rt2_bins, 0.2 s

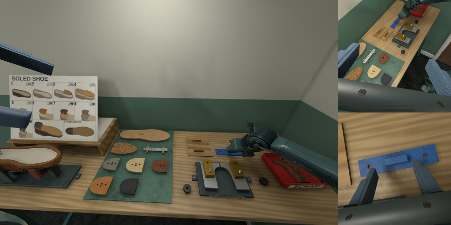R 601 -204 53, 53 8 -85, 17 -99 1, 58. L 245 238 466, 56 -61 -56, -81 -53 -23, 110. Base. Camera 117 18 532, 83 17 -54, 21 -98 0

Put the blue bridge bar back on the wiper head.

0 131 128 124 128 128 128 121 128 128 128 128 128 128 0 128 128 128
